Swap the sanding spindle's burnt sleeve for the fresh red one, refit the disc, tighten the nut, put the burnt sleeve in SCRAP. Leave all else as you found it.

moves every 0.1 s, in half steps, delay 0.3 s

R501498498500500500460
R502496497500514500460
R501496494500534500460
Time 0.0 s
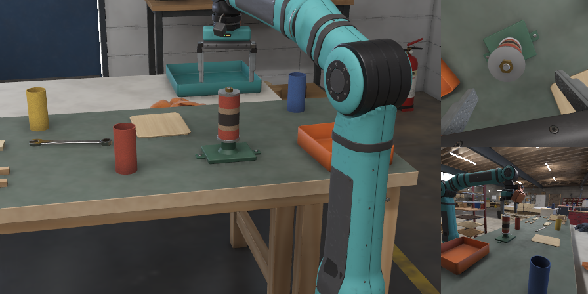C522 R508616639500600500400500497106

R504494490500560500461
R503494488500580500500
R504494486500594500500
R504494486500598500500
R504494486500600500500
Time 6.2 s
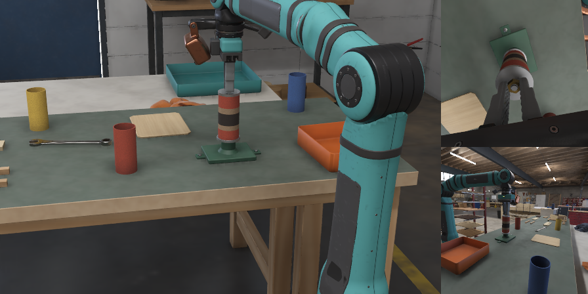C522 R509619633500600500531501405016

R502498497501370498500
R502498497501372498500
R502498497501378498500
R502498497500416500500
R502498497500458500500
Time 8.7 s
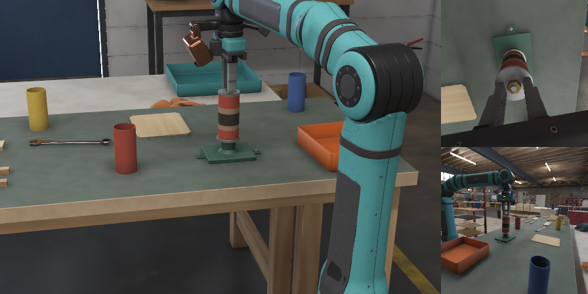C522 R510619632500600500513500401025

R501498498500622500500
R501498498501624498500
R501498498501624498500
R499498497503624499500
R499498497502622501500
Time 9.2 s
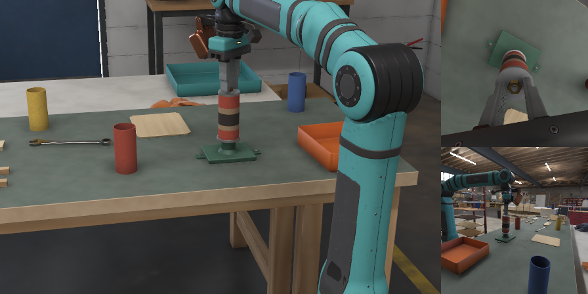C522 R510619633500600499426499432025

R502498497500622500500
R501498498500624500500
R501498498500624500500
R501498498500624500500
R502496497500622500500
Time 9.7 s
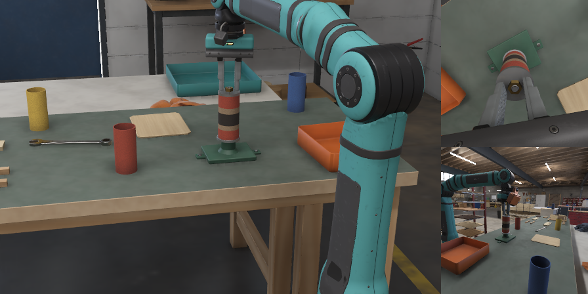C522 R510619632500600500403500522025

R501498498500624500500
R501498498500624500500
R501498498500624500500
R501498498500608500500
R501496498500584500500
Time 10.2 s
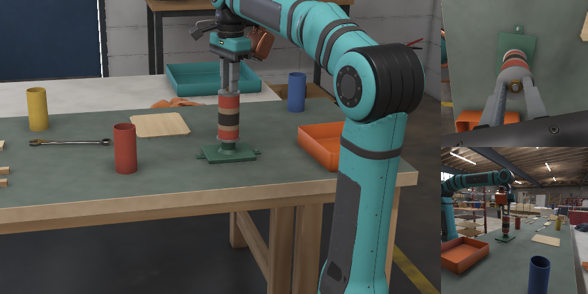C522 R509619632499600500473500596025

R501498498500556500500
R501498498500536500500
R501498498500520500500
hold
hold
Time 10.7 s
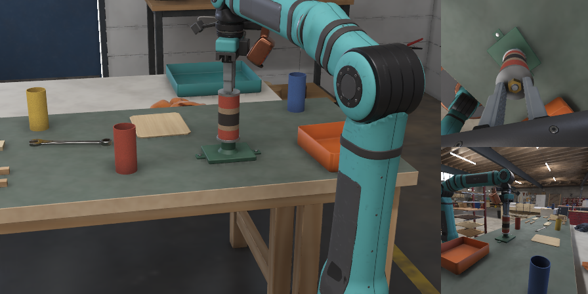C522 R509619633500600500524500597025

hold
R502498497500500500475
hold
hold
hold
R500498496500476500500
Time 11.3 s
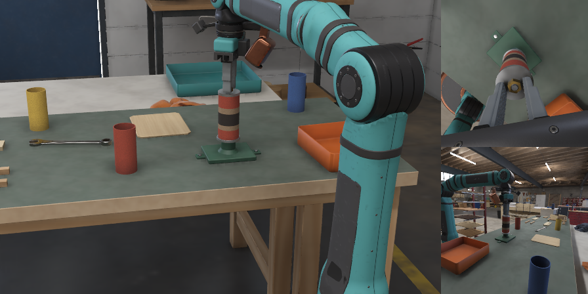C522 R510619633500600500528500596016

R500498496500432500500
R500498496500394500500
R500498496500376500500
R500498496500372500500
R500498496500370500500
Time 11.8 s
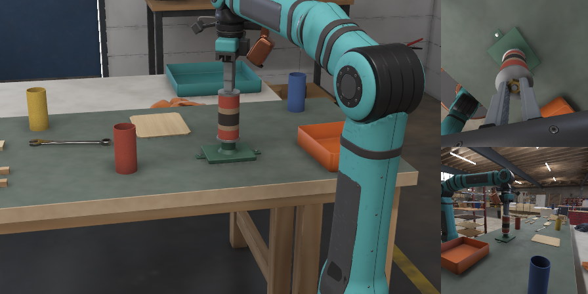C522 R510619633500600500505500600016

R500498496500370500500
R500498496500370500500
R500498496500370500500
R501498494500370500500
R501498494500370500500
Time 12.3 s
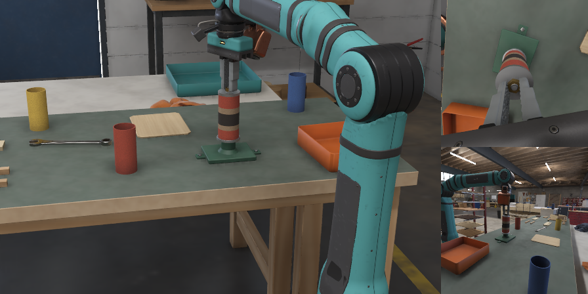C522 R509619633500600500419500559016

R501498494500370500500
R503498495500370500500
R503498495500370500500
R503498495500370500500
R503498495498370499500
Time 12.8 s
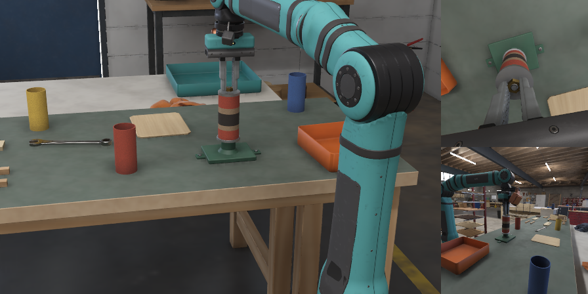C522 R509619633500600500411500454016

R503498495498370499500
R503498495498370499500
R503498495498370499500
R503498495500370500500
R505498496500370500500
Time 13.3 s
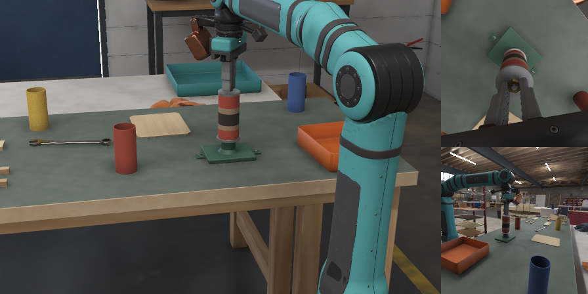C522 R509619633500600500492500400016

R504498498500370500500
R504498498501370498500
R504498498501370498500
R504498498501370498500
R502498497501370498500
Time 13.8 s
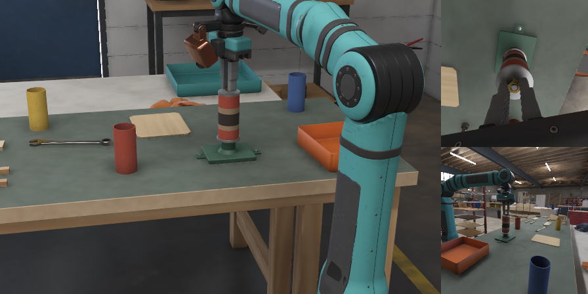C522 R509619633500600500573500432016

R502498497501396498500
R502498497501438498500
hold
hold
hold
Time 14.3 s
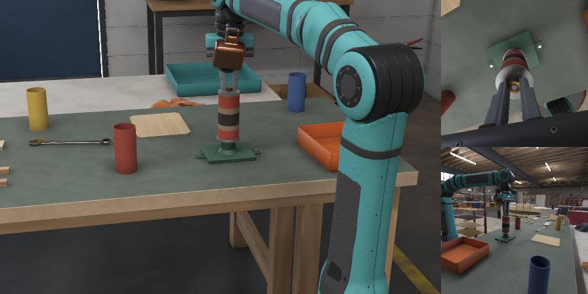C522 R509619633500600500598500521016

R502498497500500500510
R502498497500500500509
hold
hold
R501498498500508500500
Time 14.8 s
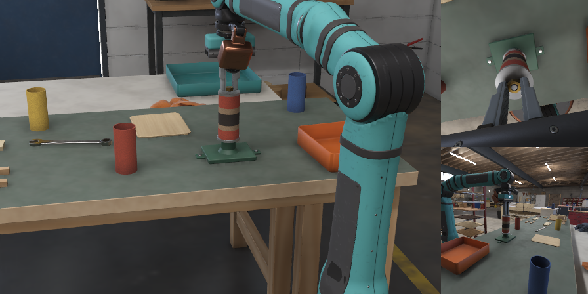C522 R509619632500600500597500524026

R501498498500544500500
R501498498500584500500
R501498498500614500500
R501498498500622500500
R501498498500624500500
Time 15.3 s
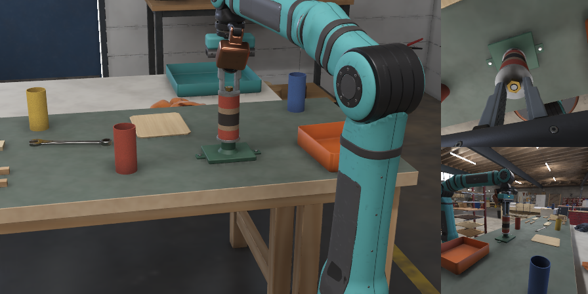C522 R509619632500600500600500491025

R501498498500624500500
R501496498500624500500
R501496498500622500500
R502498497500622500500
R502498497500622500500
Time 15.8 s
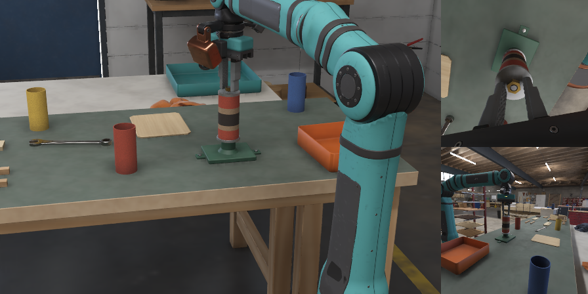C522 R509619633500600500549500413025

R502498497500624500500
R501498498502624501500
R501498498502624501500
R501498498500624500500
R501498498500624500500
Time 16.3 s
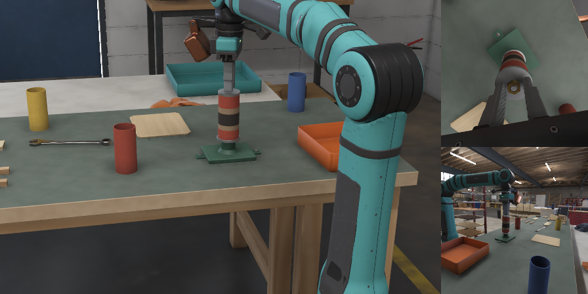C522 R509619632500600500457500410025

R501498498500622500500
R501498498501622498500
R501496498500622500500
R501498498500624500500
R501498498500624500500
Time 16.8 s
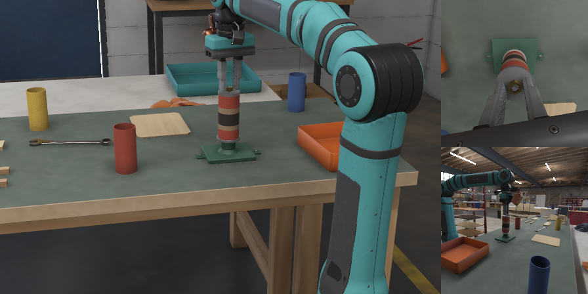C522 R510619632500600500403500475025

R502498497500624500500
R501498498500624500500
R501498498500624500500
R501498498500622500500
R501498498500622500500
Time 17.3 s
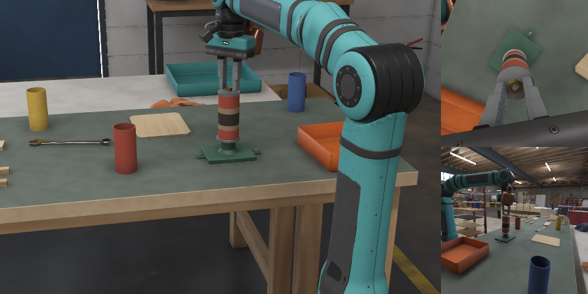C522 R510619633499600500431500573025

R501496498500618500500
R501498498498598499500
R499498497498572499500
R501498498500544500500
R502498497500526500500
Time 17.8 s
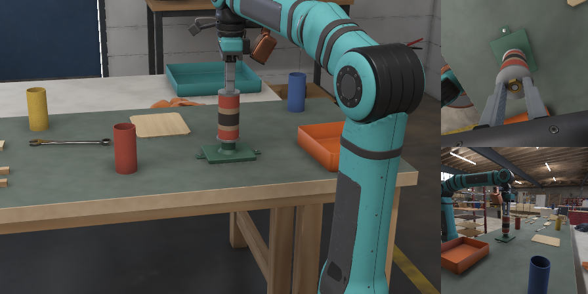C522 R510619633500600500512500599025

R502498497500514500500
hold
hold
R501496498500500500475
hold
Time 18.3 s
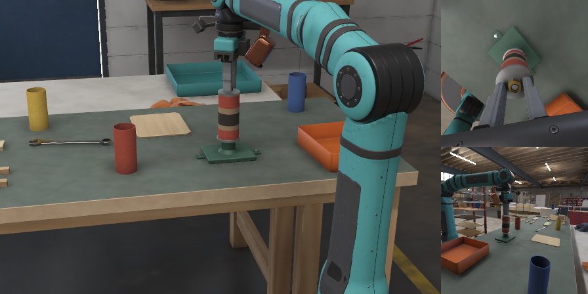C522 R510619632500600500529500596025

hold
hold
R502498497500492500500
R502496497500454500500
R502496497500412500500
R500496496500382500500
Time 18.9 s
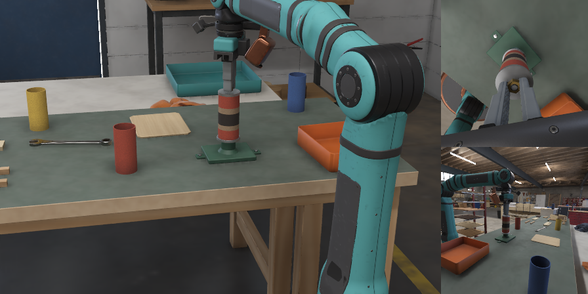C522 R510619633500600500529500596016

R500496496500372500500
R500496496500370500500
R500496496500370500500
R500496496500370500500
R500496496500370500500
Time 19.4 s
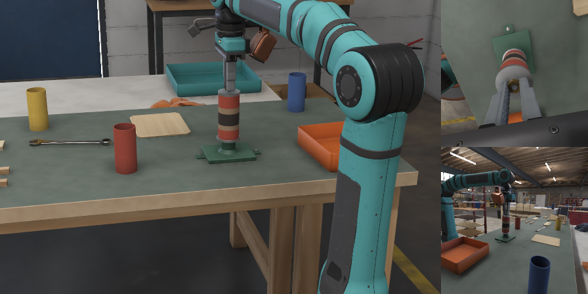C522 R510619633500600500457500590016

R500496496500370500500
R501496494499370502500
R501496494499370502500
R503496495499370502500
R503496495500370500500
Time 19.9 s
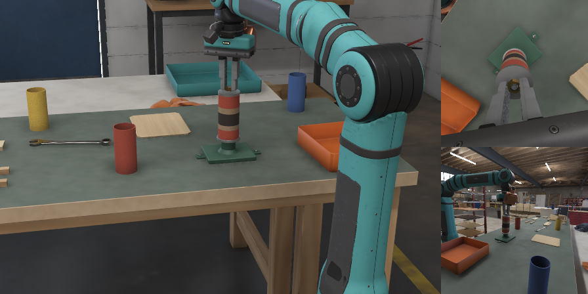C522 R509619633500600500401500512016

R503496495500370500500
R503496495498370499500
R503496495498370499500
R503496495498370499500
R503496495498370499500
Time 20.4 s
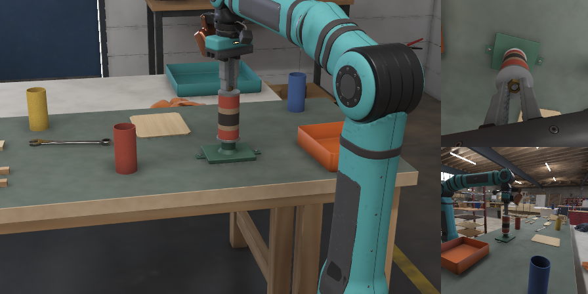C522 R509619633500600501437501423016

R503496495498370499500
R505496496498370499500
R504496498500370500500
R504496498500370500500
R504496498500370500500
